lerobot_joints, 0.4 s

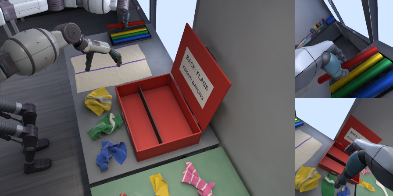R joints 14 124 25 119 -86 52 -130, 666 -335 404, 0 0 -100, 100 0 0, 119, tips 21 -14 152, 30 130 154, 6 130 155. L joints 109 29 -83 53 47 -96 105, 960 384 92, -1 -1 -100, -13 -99 1, 27, tips 21 -32 153, 30 -79 155, 6 -80 155. Torso joints 407. Base. Camera 584 -1239 1254, 20 59 -78, 95 -32 0
{"right_j1.pos": 13.7, "right_j2.pos": 123.6, "right_j3.pos": 25.0, "right_j4.pos": 118.7, "right_j5.pos": -86.5, "right_j6.pos": 52.5, "right_j7.pos": -130.4, "right_grip.pos": 100, "right_thumb_x.pos": 21.3, "right_thumb_y.pos": -13.6, "right_thumb_z.pos": 151.9, "right_index_x.pos": 30.0, "right_index_y.pos": 129.6, "right_index_z.pos": 153.6, "right_middle_x.pos": 5.7, "right_middle_y.pos": 130.3, "right_middle_z.pos": 154.5, "left_j1.pos": 109.1, "left_j2.pos": 29.2, "left_j3.pos": -83.2, "left_j4.pos": 52.8, "left_j5.pos": 46.6, "left_j6.pos": -96.1, "left_j7.pos": 105.1, "left_grip.pos": 23, "left_thumb_x.pos": 21.2, "left_thumb_y.pos": -32.0, "left_thumb_z.pos": 153.2, "left_index_x.pos": 30.3, "left_index_y.pos": -79.3, "left_index_z.pos": 155.0, "left_middle_x.pos": 5.7, "left_middle_y.pos": -80.0, "left_middle_z.pos": 155.0, "t1.pos": 407.2, "forward.pos": 0.0, "left.pos": 0.0, "turn_left.pos": 0.0}

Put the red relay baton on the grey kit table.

{"right_j1.pos": 13.9, "right_j2.pos": 123.6, "right_j3.pos": 25.0, "right_j4.pos": 118.7, "right_j5.pos": -86.4, "right_j6.pos": 52.6, "right_j7.pos": -130.4, "right_grip.pos": 100, "right_thumb_x.pos": 21.2, "right_thumb_y.pos": -13.5, "right_thumb_z.pos": 151.9, "right_index_x.pos": 30.0, "right_index_y.pos": 129.5, "right_index_z.pos": 153.6, "right_middle_x.pos": 5.7, "right_middle_y.pos": 130.2, "right_middle_z.pos": 154.5, "left_j1.pos": 109.6, "left_j2.pos": 36.3, "left_j3.pos": -84.7, "left_j4.pos": 74.8, "left_j5.pos": 47.0, "left_j6.pos": -95.9, "left_j7.pos": 102.0, "left_grip.pos": 11, "left_thumb_x.pos": 22.2, "left_thumb_y.pos": -43.5, "left_thumb_z.pos": 150.8, "left_index_x.pos": 30.0, "left_index_y.pos": -71.0, "left_index_z.pos": 152.9, "left_middle_x.pos": 5.9, "left_middle_y.pos": -76.2, "left_middle_z.pos": 153.1, "t1.pos": 405.8, "forward.pos": -0.2, "left.pos": 0.1, "turn_left.pos": 0.0}
